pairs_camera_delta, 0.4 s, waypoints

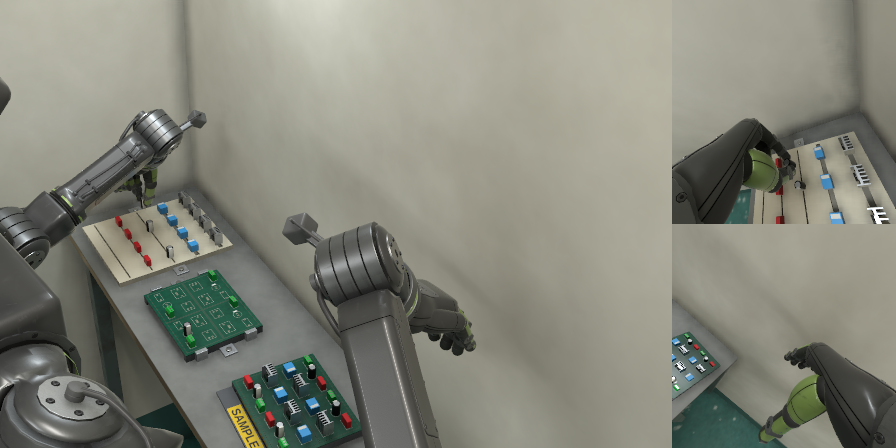R 75 149 873, -6 80 59, 73 -37 57, 96, tips 15 -12 123, 21 106 124, 4 106 125, -13 107 122, -28 104 102. L -367 -50 1504, -1 77 63, 76 41 -50, 1, tips 15 -36 124, 16 -58 126, 7 -45 64, -10 -41 57, -21 -41 52. Base. Camera 940, 6 -80 -59

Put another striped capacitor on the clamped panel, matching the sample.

R: position x=+0 y=+0 z=+0 | L: position x=+40 y=+28 z=-38 rotation rx=-2.6 ry=+33.5 rz=+24.2 grip=-1 thumb thumb_x=+2 thumb_y=-17 thumb_z=-6 index index_x=+3 index_y=+17 index_z=-7 middle middle_x=+0 middle_y=+0 middle_z=+0 ring ring_x=+0 ring_y=-1 ring_z=-1 little little_x=+0 little_y=-1 little_z=-1 | base forward=+0 left=+0 turn_left=+0.0
